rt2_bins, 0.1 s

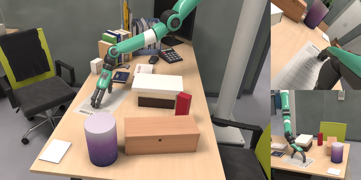R 706 392 744, 15 -4 -99, 29 96 1, 119, tips 20 -20 148, 29 137 149, 6 138 150. Camera 430 1356 1452, 8 -83 -55, -100 -10 0

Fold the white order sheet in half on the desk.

0 123 129 128 129 134 128 0 128 129 129 128 128 128 128 127 128
